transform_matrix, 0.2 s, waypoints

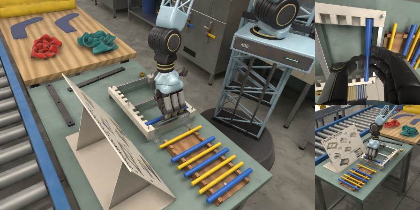R 647 -156 833, 5 17 -99, 32 93 17, 9, tips 0 -17 175, 30 15 178, 0 15 177, -30 15 177. Base. Camera 1230 182 1415, -65 -43 -63, -59 81 5
matrix: -0.945 0.325 0.047 0.647 0.328 0.930 0.165 -0.156 0.010 0.172 -0.985 0.833; gripper: 0.009; thumb: 0.000 -0.017 0.175; index: 0.030 0.015 0.178; middle: 0.000 0.015 0.177; ring: -0.030 0.015 0.177
base: 0.000 0.000 0.000

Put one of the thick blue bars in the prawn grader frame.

matrix: -0.945 0.325 0.047 0.646 0.328 0.930 0.165 -0.155 0.010 0.171 -0.985 0.829; gripper: 0.000; thumb: 0.000 -0.008 0.172; index: 0.030 0.011 0.176; middle: 0.000 0.011 0.176; ring: -0.030 0.011 0.176
